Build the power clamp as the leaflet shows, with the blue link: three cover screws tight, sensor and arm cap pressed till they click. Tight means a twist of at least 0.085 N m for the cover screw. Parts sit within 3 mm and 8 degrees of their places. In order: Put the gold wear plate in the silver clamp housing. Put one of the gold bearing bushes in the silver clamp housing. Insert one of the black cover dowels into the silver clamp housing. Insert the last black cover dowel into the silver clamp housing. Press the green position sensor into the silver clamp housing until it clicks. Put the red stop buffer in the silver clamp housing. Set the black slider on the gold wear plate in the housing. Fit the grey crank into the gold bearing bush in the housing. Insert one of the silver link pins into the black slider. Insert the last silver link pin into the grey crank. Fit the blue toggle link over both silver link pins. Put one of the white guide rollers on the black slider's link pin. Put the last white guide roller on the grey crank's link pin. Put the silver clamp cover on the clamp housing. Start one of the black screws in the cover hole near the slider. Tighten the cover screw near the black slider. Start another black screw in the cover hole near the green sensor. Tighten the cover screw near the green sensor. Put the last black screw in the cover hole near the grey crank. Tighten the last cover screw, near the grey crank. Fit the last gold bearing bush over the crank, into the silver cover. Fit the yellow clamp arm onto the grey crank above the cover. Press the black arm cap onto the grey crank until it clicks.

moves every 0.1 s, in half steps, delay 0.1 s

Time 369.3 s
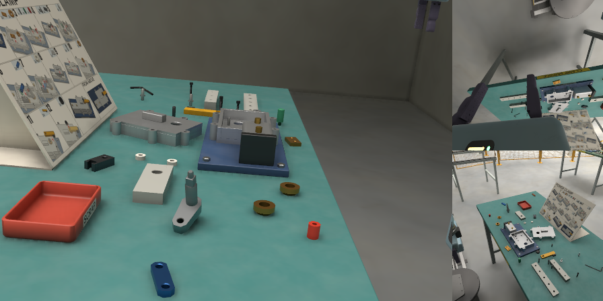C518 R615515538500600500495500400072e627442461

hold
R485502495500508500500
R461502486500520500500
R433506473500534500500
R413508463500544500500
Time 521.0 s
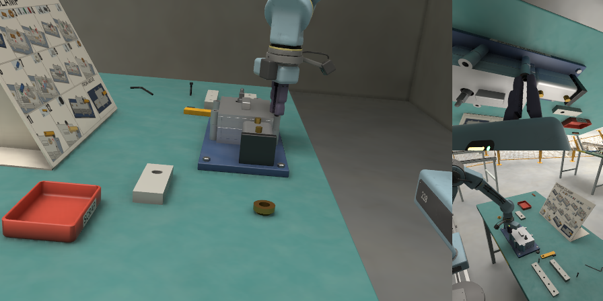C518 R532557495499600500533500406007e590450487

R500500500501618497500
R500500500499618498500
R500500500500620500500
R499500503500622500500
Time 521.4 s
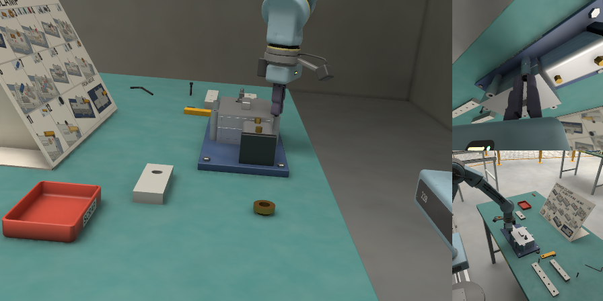C518 R531557495499600500448499414007e588450480

R501500502499620498500
R501500502499618498500e490504476
R501500502500618500500
R502500503500618500500
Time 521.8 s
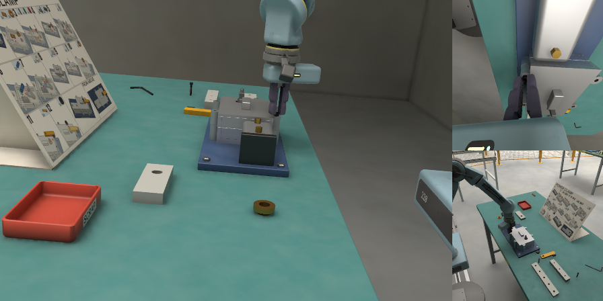C518 R531557496499600500403499476007e586450473

R502500503498618501500
R502500503498620501500
R504500502500616500500
R504500502500614500500
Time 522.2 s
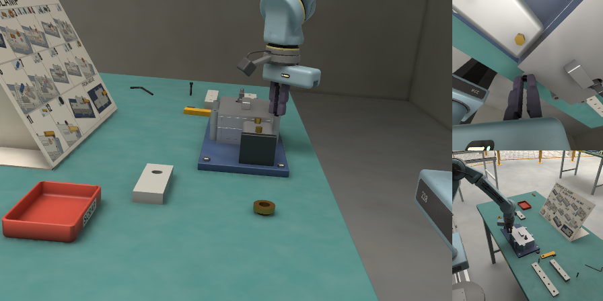C518 R531557496499600500427500568007e583452466

R504500502500608500500
R503500501500586500500
R501500502500548500500
hold
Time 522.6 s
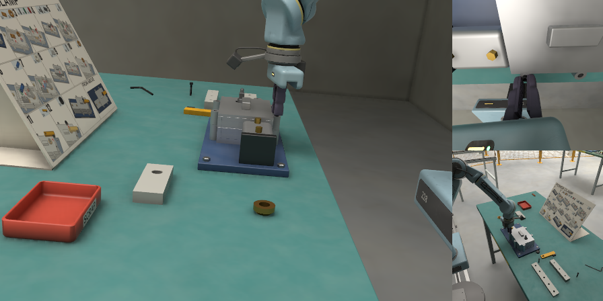C518 R532557497500600499489501599007e581454458

hold
R498500504500460500515
R494500506500418500508
R494500501500396500500
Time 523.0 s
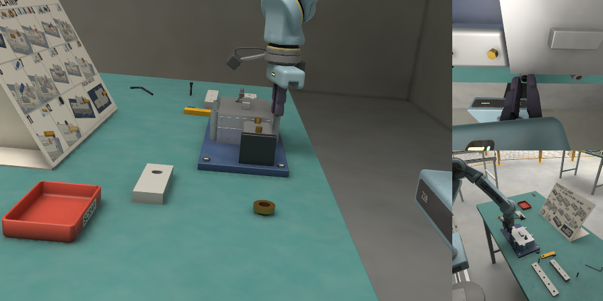C518 R532557497500600500480500598011e581454459

R495500496500388500500
R496500493500384500500
R494500494500384500500
R498500492500382500500
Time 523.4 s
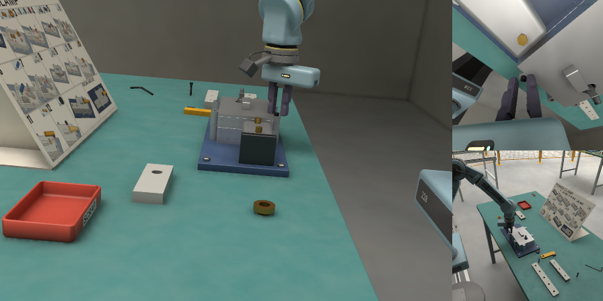C518 R530557496499600500409499542016e583452467

R500500493500384500500
R503498493500384500500
R503500493500382500500
R503500493500382500500
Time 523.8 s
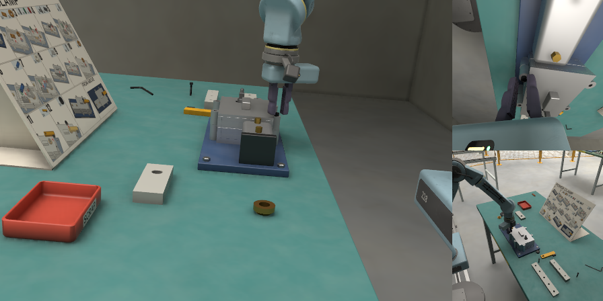C518 R531557495499600500410499456016e585450474

R506500494500382500500
R507500496502382499500
R508500498502382499500
R507500500500382500500
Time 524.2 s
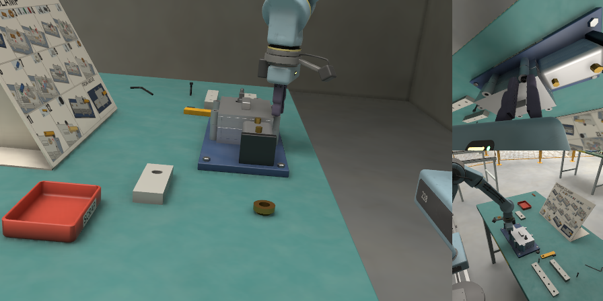C518 R532557494499600501477500403016e588450481

R508500502500382500500
R507500503500386500500
R507500503499390498500
R506500506499390498500
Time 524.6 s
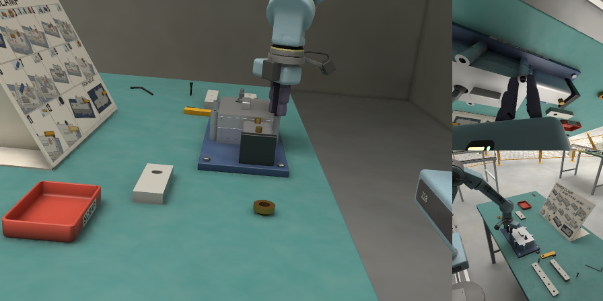C518 R533557494499600500560501420016e590449487

R504500507500386500500
R501500506500390500500
R500500507500390500500
R498500508500390500500
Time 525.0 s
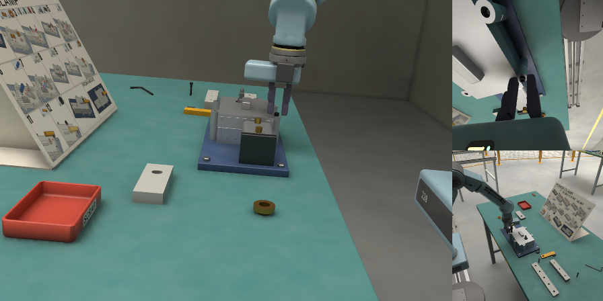C518 R534557495500600501600500492016e592450494

R498500508500386500500
R497500507500392500500
R496500505499400498484
R497500502499430498500
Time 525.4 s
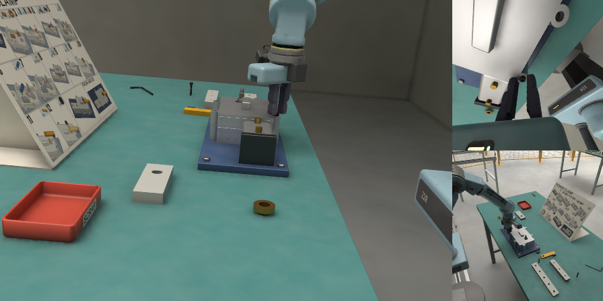C518 R533557497500600501579500561016e593452502

R496500498498468501500
R500500496500518500500
R502500499500564500500
R502500499500594500500
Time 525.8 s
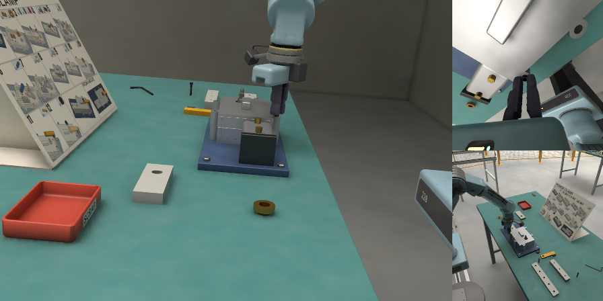C518 R533557496500600501566500575008e593453504

R502500499500610500500
R502500499500614500500
R502500499502614499500
R502500499502612499500
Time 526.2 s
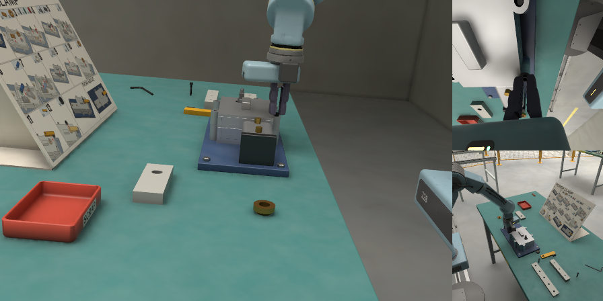C518 R533557495500600500600500505007e592451498

R502500499502614499500
R502500499502614499500
R502500499502614499500
R502500499502614499500
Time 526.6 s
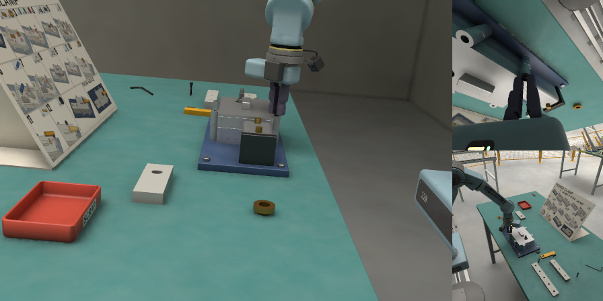C518 R532557495499600500577500437007e590450490

R502500499500608500500
R502500499500588500500
R502500499501550497500
R504500500501518497500
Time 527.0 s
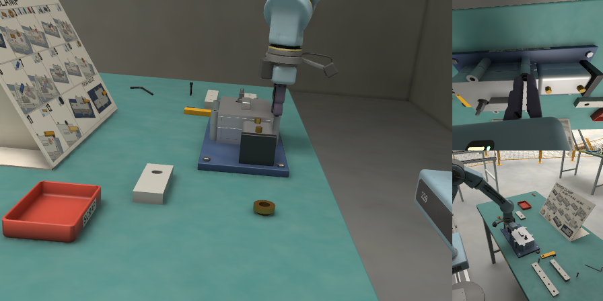C518 R532557495499600500508500400007e589449484

R504500500
hold
R504500500499506498500
R503500501499518498500
R504500502500532500500
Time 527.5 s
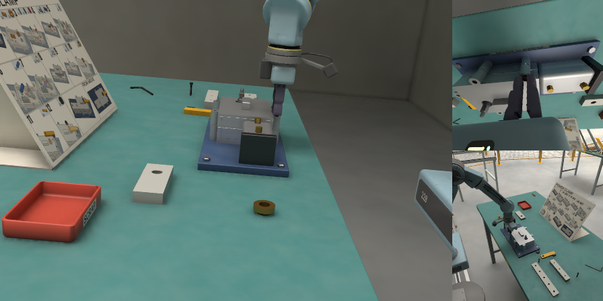C518 R532557495499600500504500400007e589450484

R504500502500544500500
R503500501499550498500
R503500501499550498500
R503500501501550497500
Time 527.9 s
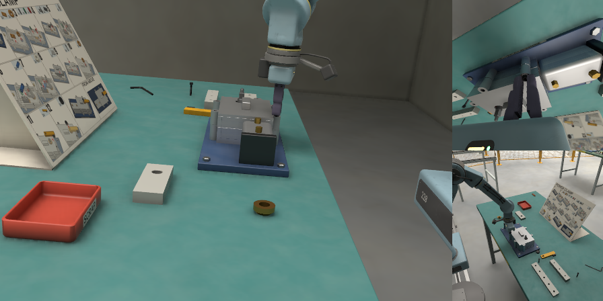C518 R531557495499600500475500403007e588450482

R504500502501552497500
R504500502500552500500
R503500501500552500500
R503500501499552498500
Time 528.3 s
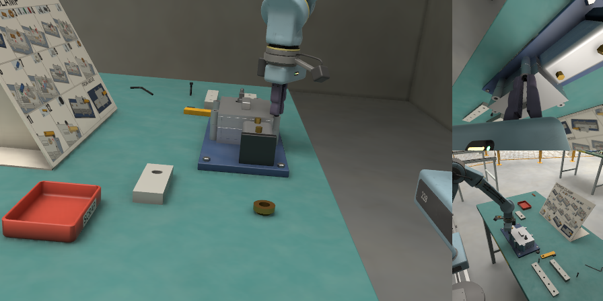C518 R531557495499600500446500416007e587450479

R504500500499552498500
R504500500499552498500
R504500500499552498500
R504500500499552498500
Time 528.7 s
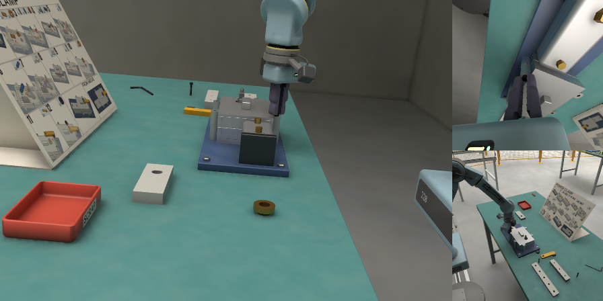C518 R531557495499600500419499442007e586450476

R504500500499552498500
R504500500499552498500
R504500500499552498500e498500492
R504500500499546498500
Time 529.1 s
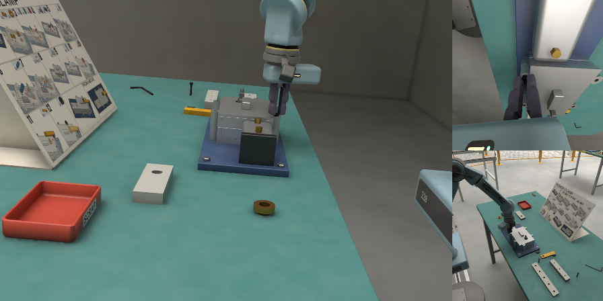C518 R531557496499600500403499476007e585450473

R500500500500500500500
hold
hold
hold
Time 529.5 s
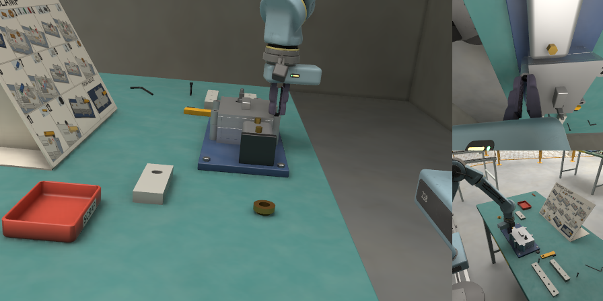C518 R531557496499600500401499490007e585451473

hold
R503500501500504500500
R505500501500520500500
R508500502500542500500
R509500504500560500500
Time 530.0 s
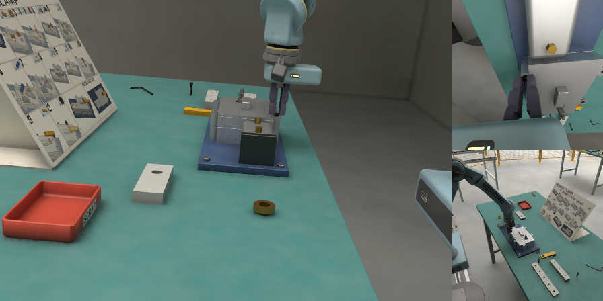C518 R531557496499600500400499495007e585450472

R509500504499570498500
R511500503501574497500
R511500503501576497500
R512500500499576498500
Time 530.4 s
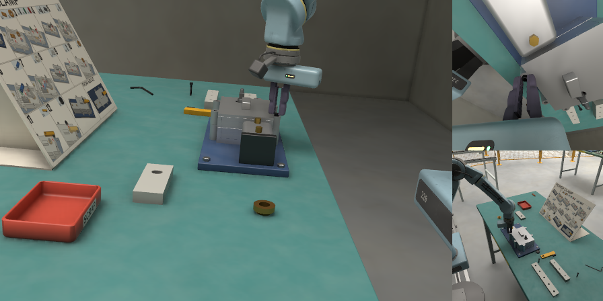C518 R531557496498600500406498534008e584451468

R511500498499576498500
R510500497498574497500
R509500495499574498500
R506500494499572498500
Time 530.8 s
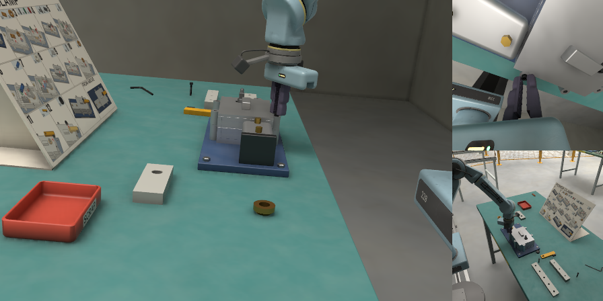C518 R532557497499600501439499579008e582452463

R505500492499572498500
R503500493498574501500
R503500493498572501500
R502500492500566500500
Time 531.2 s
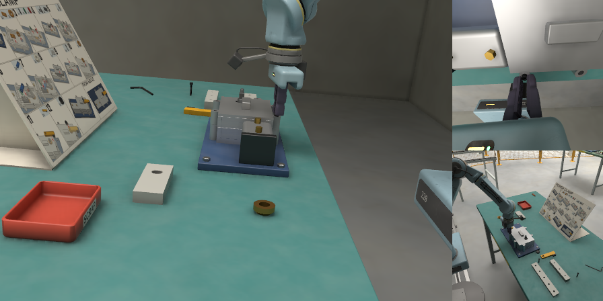C518 R532557497500600500495500600008e581454457

R500500493500554500500
R500500493498532501500
hold
hold
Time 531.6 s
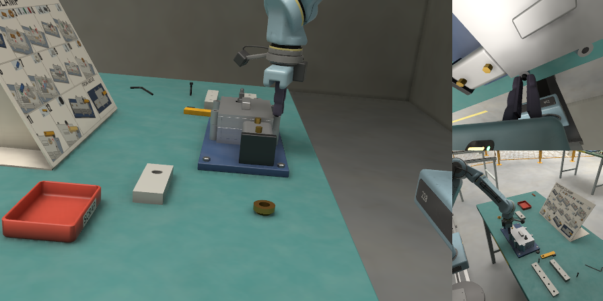C518 R533557497500600500532500595008e579457452

R500500500500500500500
hold
hold
hold
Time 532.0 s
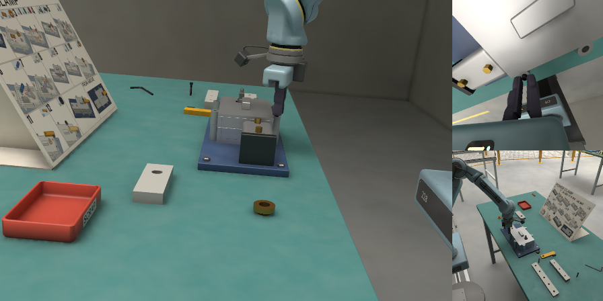C518 R533557497500600500532500595008e579457452

R499500498500500500514
R499500498500500500505
R499498498
R499486503500492500500
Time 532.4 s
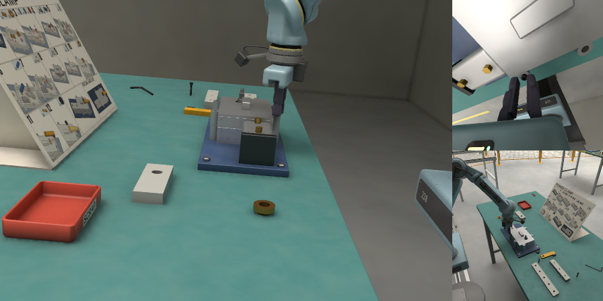C518 R533557497500600500532500595013e579457452

R500470507499480498500
R497466518499456498500
R492476530498432501504
R489486537498420501500
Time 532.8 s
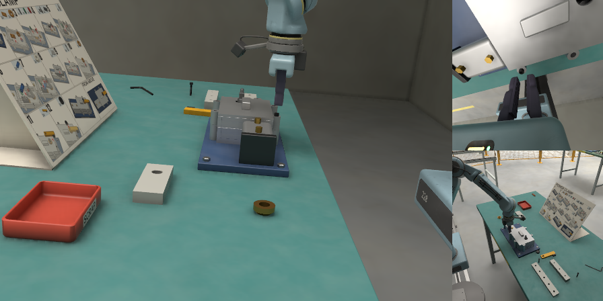C518 R532552499500600500509500600013e582454455

R489490537500416500500
R491494536500418500500
R491496536500418500500
R492496537500418500500
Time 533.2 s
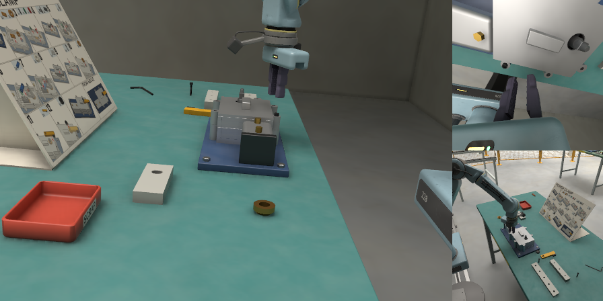C518 R530550507500600500449500586017e582452465

R491496536500416500500
R491498536500416500500
R491500536500418500500
R491500536500418500500
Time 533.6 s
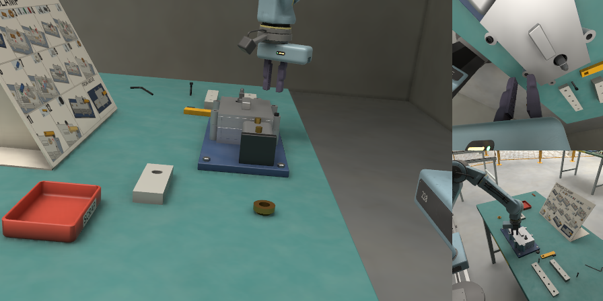C518 R528549515499600500408499539017e583452475

R491500536500418500500
R491500536500418500500
R491502536500418500500
R492502537500416500500
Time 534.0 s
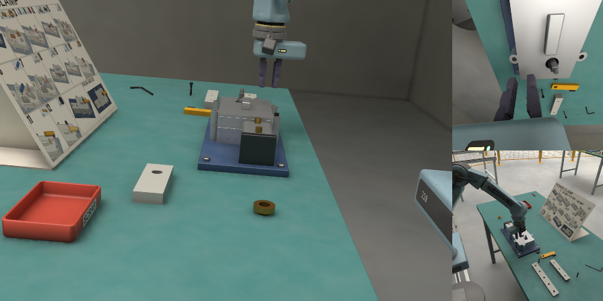C518 R526549523499600500402499478017e582453484

R492504537500416500500
R492504537501416502500
R491504536501418502500
R493504535500418500500
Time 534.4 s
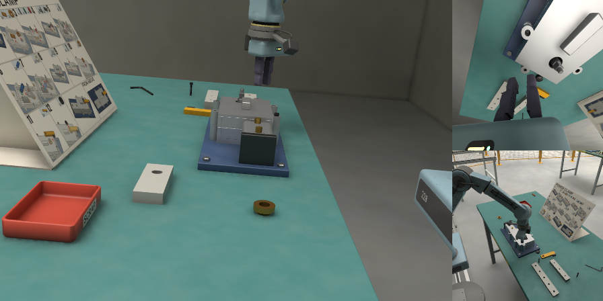C518 R525550531499600500434499425017e582455493

R491506536500418500500
R492506537500416500500
R492506537500416500500
R492508537500416500500
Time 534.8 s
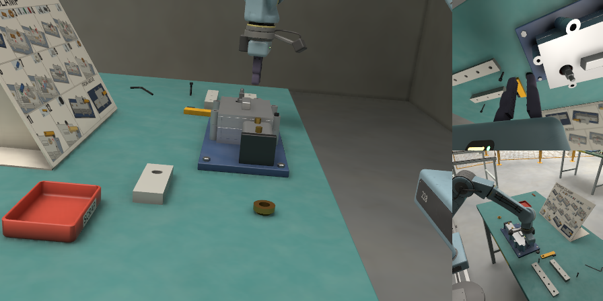C518 R523551538499600500483500402017e583458503

R491508536501418502500
R491508536501418502500
R491510536500418500500
R492512537500416500500
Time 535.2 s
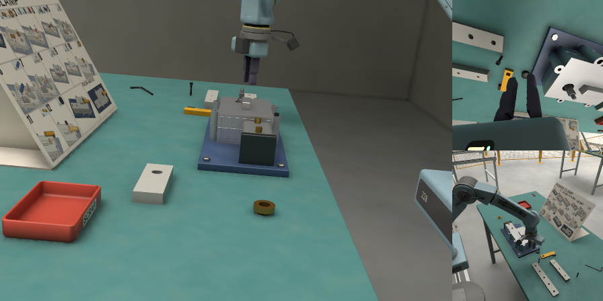C518 R521553547499600500551500414017e583462512

R492514537500416500500
R492514537500418500500
R490518538500418500500
R491522536500422500500
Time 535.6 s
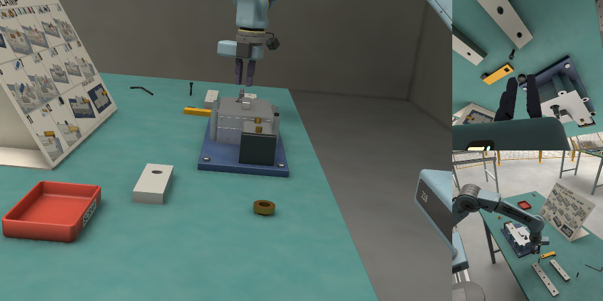C518 R519555554500600500588500453017e583468521

R493526532501428502500
R495528524501444502500
R496530516500462500500
R495522508500480500500
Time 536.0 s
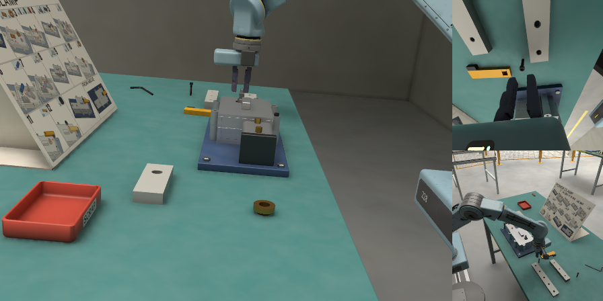C518 R518562561500600500600500507017e583475529

hold
hold
R500498500500500500500
R500500500
hold
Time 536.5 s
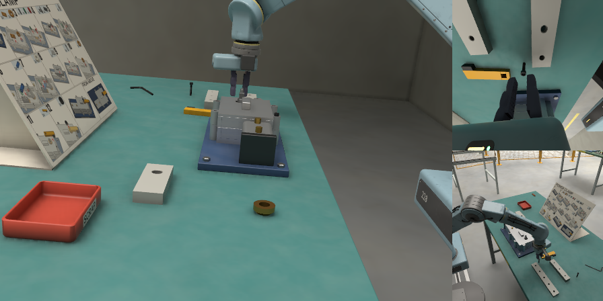C518 R517563562500600500599500513017e583477530

R500508500
R500518500
R500520500
R497518499
